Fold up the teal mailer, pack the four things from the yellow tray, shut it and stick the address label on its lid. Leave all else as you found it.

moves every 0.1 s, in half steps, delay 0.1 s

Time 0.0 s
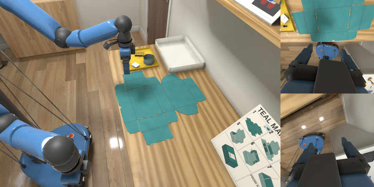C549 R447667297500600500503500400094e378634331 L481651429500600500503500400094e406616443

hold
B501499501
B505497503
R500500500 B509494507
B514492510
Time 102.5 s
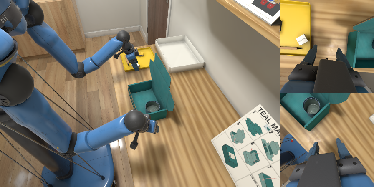C549 R510683356527588539594485468060e425672331 L492689478529595507511504401065e409669445

L501508602503506502500
L505512600504506501500
L509514600503506500500
L509514600502506501500
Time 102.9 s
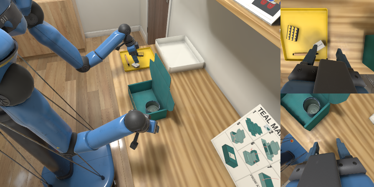C549 R510683356527588539594485468060e425672331 L493691501528596507505506400065e413665454

L509516600502506501500
L510516599504506501500
L510516599504506501500
L510516599503506500500
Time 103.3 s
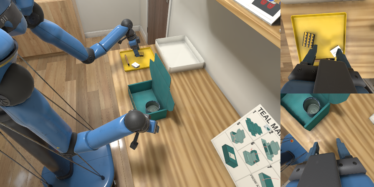C549 R510683356527588539594485468060e425672332 L495695523528596507500507400065e419659466

L511516597503506500500
L510514589503506500500
L506506556
L502502521
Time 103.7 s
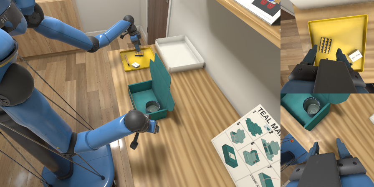C549 R510683356527588539594485468060e425672332 L496698543528596506496508400065e425649480

L502500501502500501500
hold
hold
hold
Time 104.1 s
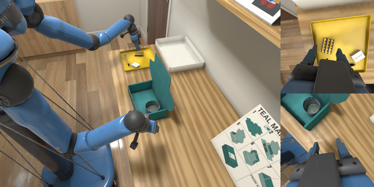C549 R510683356527588539594485468060e425672332 L496698544527596507495509400065e426647482

L503530500494502505500
L503558500488502513500
L503562500488502513500
L503552500493502507500
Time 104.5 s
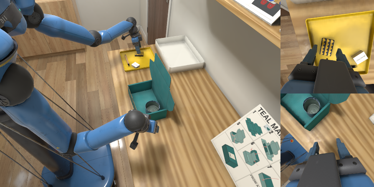C549 R510683356527588539594485468060e425672331 L497707544521598501494502400065e429642485

L501540498498500503500
L498524499
L498510499
hold
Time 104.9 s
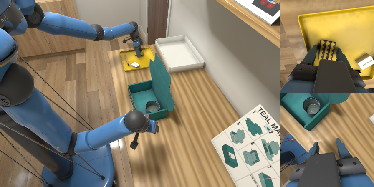C549 R510683356527588539594485468060e425672332 L497715544519598499494500400065e433635489

hold
L500500500500500500494
hold
hold
L500498500500500500494
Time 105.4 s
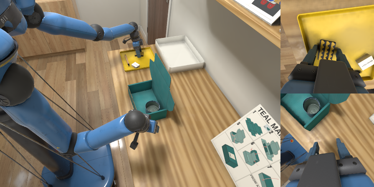C549 R510684356527588539594485468060e425672332 L497715544519598499494500400059e433635489

hold
L500500500500500500494
hold
L500500500500500500494
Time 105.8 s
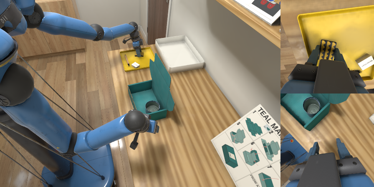C549 R510683356527588539594485468060e425672332 L497715544519598499494500400049e433635489

hold
L500500500500500500494
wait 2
L500468500502500497500
L500436500505500494500
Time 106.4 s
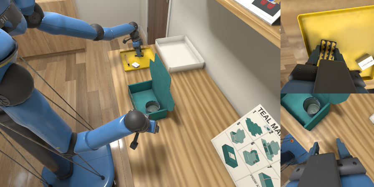C549 R510683356527588539594485468060e425672332 L497715544519598499494500400048e433634489

L498428489509500491500
L496432478511500488500
L494448451508498489500
L491468420502494494500
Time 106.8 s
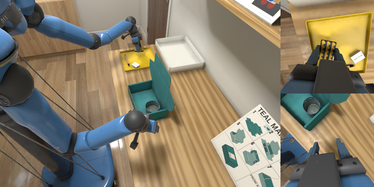C549 R510683356527588539594485468060e425672332 L497702543524597504494506400048e427647481

L490484401498492499500
L491488397497494500500
L490490394497494500500
L490490394498494499500
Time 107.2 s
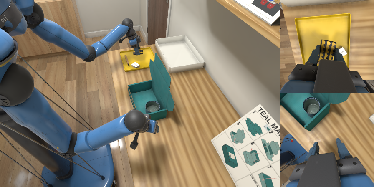C549 R510684356527588539594485468060e425672331 L495695522528596507499508400048e420658467

L489490396498492499500
L489490396496492499500
L492490395496494499500
L495492395497492500500
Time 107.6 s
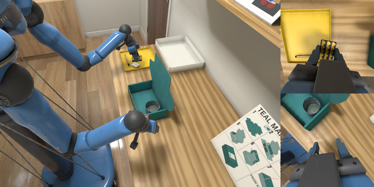C549 R510683356527588539594485468060e425672331 L493693499529596508505507400048e413665454

L497496394497492500500
L502498395497492498500
L506500396497490498500
L512500398496490499500
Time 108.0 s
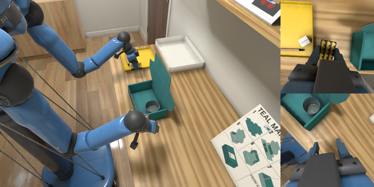C549 R510684356527588539594485468060e425672332 L493692476529595508511505401048e408669445

L523500400496490499500
L535500404497490498500
L545498407497490498500
L550498410497490498500
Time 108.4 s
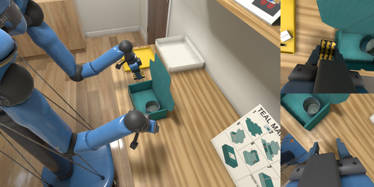C549 R510683356527588539594485468060e425672332 L498692454529595509520503402048e409669438

L550498410497490498500
L549500412497490498500
L537500435496494499500
L517498470
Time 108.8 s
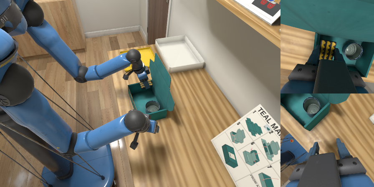C549 R510684356527588539594485468060e425672332 L508692437530595509527501404048e418666433

L505498494498500499500
hold
hold
hold
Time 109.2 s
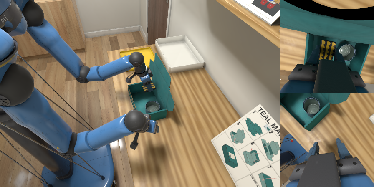C549 R510683356527588539594485468060e425672331 L511692430530595508528499404048e420665432

L500506500502500501500
L499540502500500507500
L499576502496500512500
L499588502494500515500
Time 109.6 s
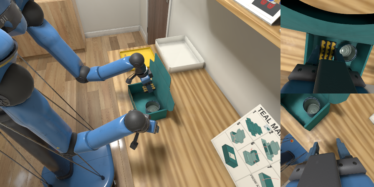C549 R510683356527588539594485468060e425672332 L511693430529595509528500404048e420665432

L499582502495500514500
L499558502
L498532499500500503500
L498516499
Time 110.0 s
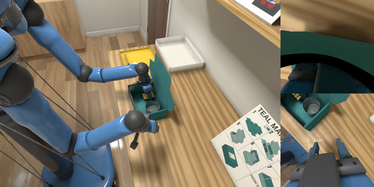C549 R510684356527588539594485468060e425672332 L511712431519598505529500404048e421664432

L500506500500500500511
L500502500
hold
hold
